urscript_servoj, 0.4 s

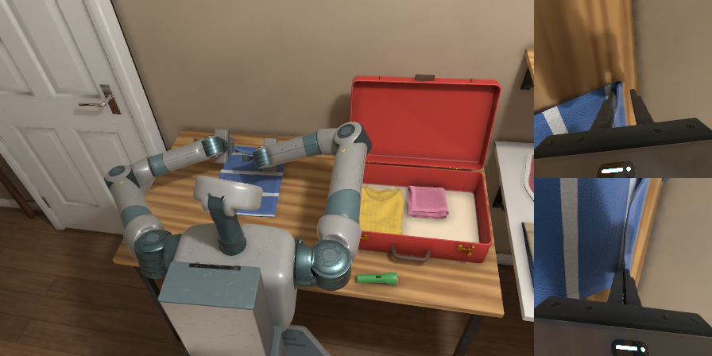R joints 98 10 -114 98 43 -73 17, 752 17 785, 76 -2 -65, 65 -2 76, 3. L joints 76 42 -81 106 36 -71 158, 780 212 800, 75 -2 -66, 66 -2 75, 34. Torso joints 523. Base. Camera -574 -287 2050, 67 18 -72, 15 -98 -11
servoj([1.7165, 0.1776, -1.9911, 1.7184, 0.7422, -1.2689, 0.2896]) # right
rq_move(249) # right
servoj([1.3351, 0.7331, -1.4147, 1.8568, 0.6209, -1.2423, 2.7632]) # left
rq_move(187) # left
set_torso([0.523])
set_base([0.000, 0.000, 0.0000])

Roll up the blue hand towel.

rq_move(245) # right
servoj([1.3525, 0.7509, -1.4093, 1.9104, 0.6823, -1.2970, 2.7636]) # left
set_base([0.000, 0.000, 0.0003])
